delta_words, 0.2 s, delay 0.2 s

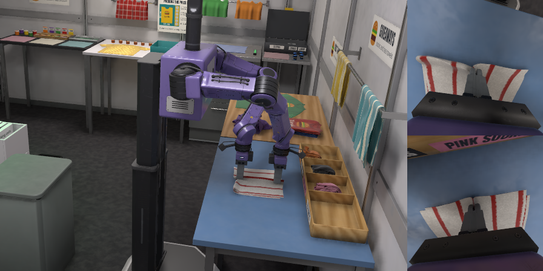R 368 886 1755, 0 100 0, -9 0 -100, 3. L 211 885 1771, 0 100 0, 10 0 99, 2. Base. Camera 1709, 2 37 93, 100 -6 0

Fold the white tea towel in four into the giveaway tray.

R down 5 tipaway 0 open 1 L down 6 tipaway 0 open 1 B500500500
